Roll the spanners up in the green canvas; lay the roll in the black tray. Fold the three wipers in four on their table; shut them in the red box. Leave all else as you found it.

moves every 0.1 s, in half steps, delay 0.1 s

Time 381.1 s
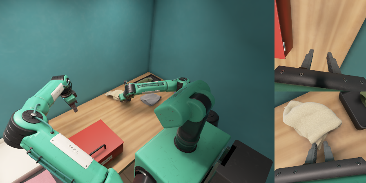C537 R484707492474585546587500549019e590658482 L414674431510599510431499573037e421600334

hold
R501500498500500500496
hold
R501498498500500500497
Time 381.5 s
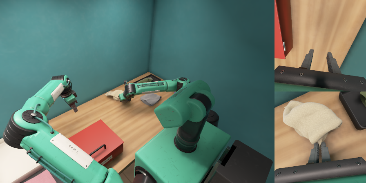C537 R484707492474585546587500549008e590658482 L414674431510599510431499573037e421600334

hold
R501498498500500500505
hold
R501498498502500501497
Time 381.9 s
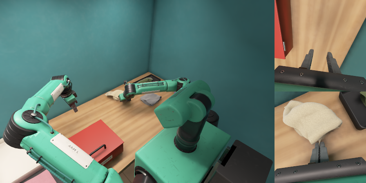C537 R484707492474585546587500549004e590658482 L414674431510599510431499573037e421600334

hold
R501498498500500500500
hold
hold
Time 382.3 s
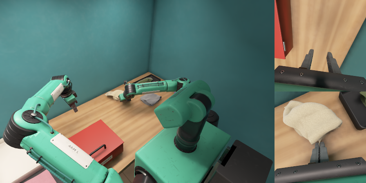C537 R484707492474585546587500549002e590659482 L414674431510599510431499573037e421600334

R499498497500500500504
hold
R501498498
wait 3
R503476488496494498500 L508496497501500498500
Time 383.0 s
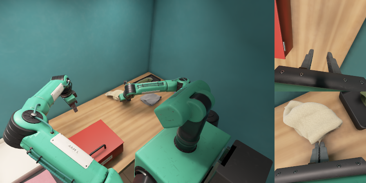C537 R484707492474585546587500549002e590659482 L414674431510599510431499573037e421600334

R506450478492486498500 L515496496504498495497
R510422471487478496500e513464504 L524494496510498494500
R510408465485474495500e513456504 L530494497512496490500
R509402464491468491500e501456503 L534494499512496490500
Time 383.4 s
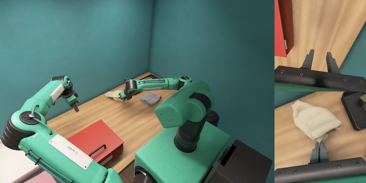C537 R485698489472588539582502557002e592654482 L417673431512598513431499572034e420599331

R509410469498466486500e495456502 L532494498512496490500e494504495
R510414471503464484500e488454501 L532494498512498488500e489508481
R509418473505464485500 L532492498512498488500e487512480
R506420474505464485500 L532492498512496490500
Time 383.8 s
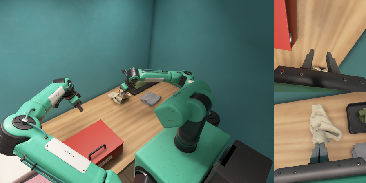C537 R488676481471591529563496577002e592642483 L425672431521595523428499570034e417600325

R505422476505464485500 L534494499512496490497
R507424477505464485500 L534492499512496490500
R507426477505464485500 L532492498512498490500
R507426477505464485500 L532492498514498489500
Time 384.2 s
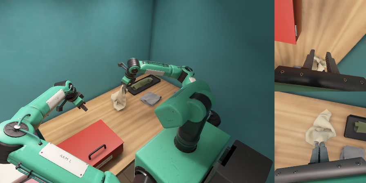C537 R489660476474593525539487591002e589634482 L432671431527591532426498568031e415601321

R507428477507466486500e481456493 L532494498512496488500
R506428478507466486500 L532494498512496490500
R509426478506464487500 L532492498512496490500
R509426478507462490500e491446487 L534492499512496488500
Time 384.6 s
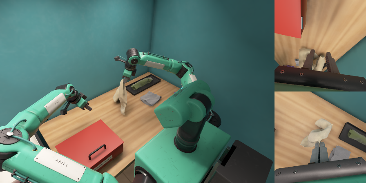C537 R490644472478595523512480597002e585625481 L438670431533585540424498565031e413603316

R508426479507462490500e499436484 L534492499512498488497
R508426479507464490500e501432480 L533492496512498490500
R509428478507464490500e502434479 L532492498512496490500
R509430478507462490500e500440478 L532492498512496490500
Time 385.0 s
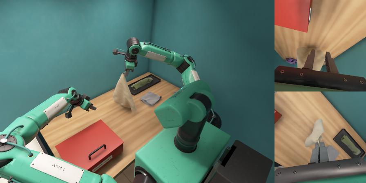C537 R491629468479596521483475595002e586610476 L446668430538579548423499563028e412605313

R508430479507462490500e501440476 L532492498513496491500
R508430479506464492500e500442473 L532492498512496490500
R508432479506464492500e501444471 L532492498512498490500
R509440482506466492500e502448472 L528492498512498490500
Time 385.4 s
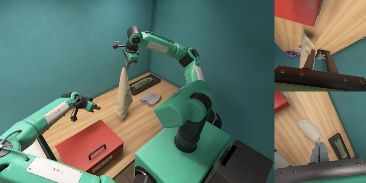C537 R493616464480596520458473587002e586600472 L451667430542572555421499561028e411606310

R508446484506470492500e502452472 L525494499511498492500
R506458487504478495500e502464479 L521496499507498495500
R504472491504486497500e501478485 L514496498504498495500
R504486495503492499500e499490493 L507496499
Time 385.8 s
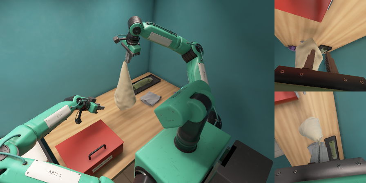C537 R494604461481596520438473574002e587589466 L457666430545565561420499560028e410608308

hold
hold
hold
hold
